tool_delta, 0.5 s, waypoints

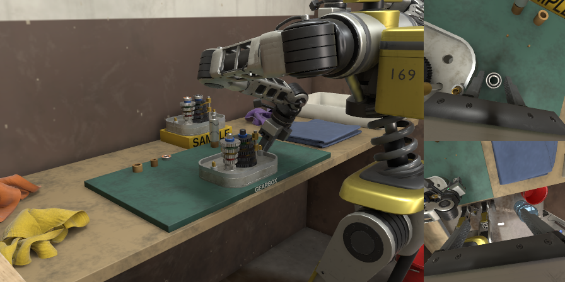R 363 89 1241, 0 100 0, 72 0 70, 110. L 143 388 1191, -41 86 28, 56 0 83, 44. Base. Camera 1228, -1 28 96, 100 3 0

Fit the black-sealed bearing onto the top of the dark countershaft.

L498501504500500500500 B500500500
